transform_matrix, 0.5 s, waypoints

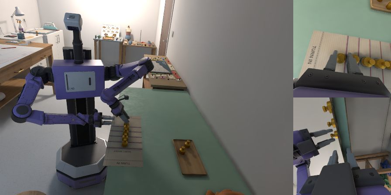R 344 181 3, 32 95 0, 0 0 -100, 30. L 417 260 48, 21 57 -79, 94 -34 0, 32. Base. Camera 1341 -47 715, -81 38 -45, 37 92 11
right matrix: 0.949 0.002 0.316 0.344 -0.316 0.004 0.949 0.181 0.001 -1.000 0.004 0.003; gripper: 0.030
left matrix: 0.271 0.940 0.210 0.417 0.747 -0.342 0.571 0.260 0.608 0.002 -0.794 0.048; gripper: 0.032
base: 0.000 0.000 0.000

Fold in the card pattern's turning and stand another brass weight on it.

right matrix: 0.948 0.002 0.317 0.335 -0.317 0.004 0.948 0.157 0.001 -1.000 0.004 0.003
left matrix: 0.273 0.938 0.213 0.429 0.742 -0.346 0.574 0.272 0.612 0.002 -0.791 0.087
